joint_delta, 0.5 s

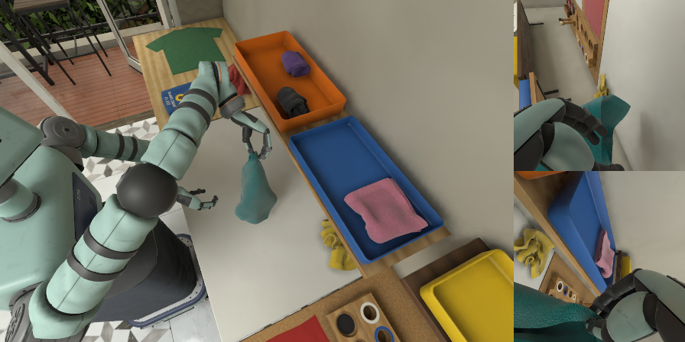R joints 134 14 -108 51 152 -148 126, 539 -49 1198, -25 -56 -79, 85 -52 10, 1, tips 13 36 103, 18 49 105, 3 49 105. L joints 45 17 -57 135 39 -132 40, 393 8 967, 68 37 -64, -47 88 0, 35, tips 13 -16 104, 18 -63 105, 3 -64 105. Torso joints 244. Base. Camera 405 -358 1696, 21 46 -86, 92 -39 1

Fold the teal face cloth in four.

R499501501500498500499499t502515493i499487495m501494497 L500501501500501502499500t500500500i500500500m500500500 B500500500
